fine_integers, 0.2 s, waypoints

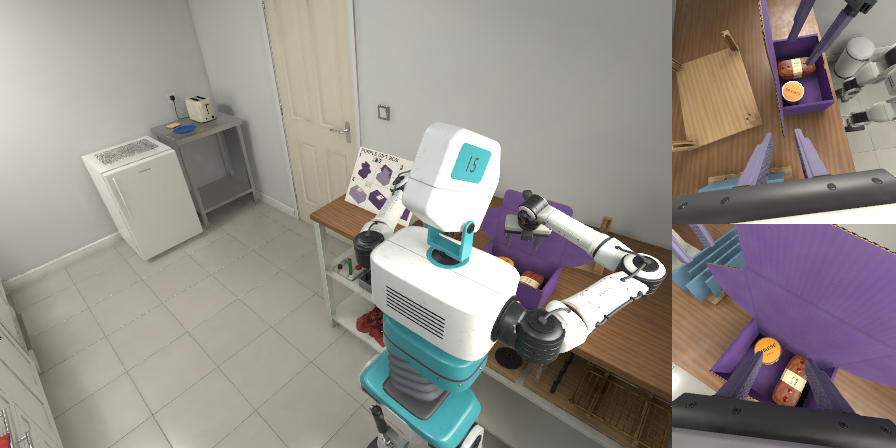R 551 -16 193, 46 17 -87, 40 -91 3, 75. L 624 205 251, 0 -38 -93, -100 0 0, 38. Base. Camera -594 -358 1034, 55 63 -56, 71 -70 -9
55108,-1618,19338,-28995,-6235,-7757,7491,62428,20540,25116,20129,-20065,3939,3823,0,0,0

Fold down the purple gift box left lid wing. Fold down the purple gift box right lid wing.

55145,-5447,21349,-28175,-8413,-7275,6591,62427,20536,25115,20135,-20070,3931,3823,0,-3,-4
